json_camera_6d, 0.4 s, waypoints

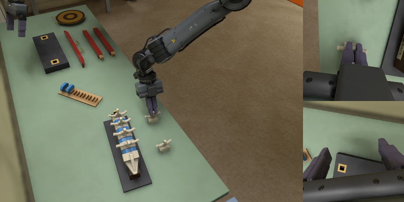R -608 -315 1132, -22 88 41, -76 -42 50, 94. L 5 38 993, 15 91 39, -93 26 -25, 7. Base. Camera 809, 0 -69 -72
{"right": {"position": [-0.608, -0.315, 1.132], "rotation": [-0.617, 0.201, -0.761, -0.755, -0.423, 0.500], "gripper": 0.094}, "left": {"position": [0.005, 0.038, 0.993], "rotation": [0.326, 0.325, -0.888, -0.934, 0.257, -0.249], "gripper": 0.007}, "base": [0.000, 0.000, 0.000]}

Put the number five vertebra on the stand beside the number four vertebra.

{"right": {"position": [-0.608, -0.314, 1.133], "rotation": [-0.618, 0.212, -0.757, -0.755, -0.428, 0.496], "gripper": 0.094}, "left": {"position": [0.000, 0.018, 0.971], "rotation": [0.319, 0.319, -0.892, -0.937, 0.248, -0.246], "gripper": 0.000}, "base": [0.000, 0.000, 0.000]}
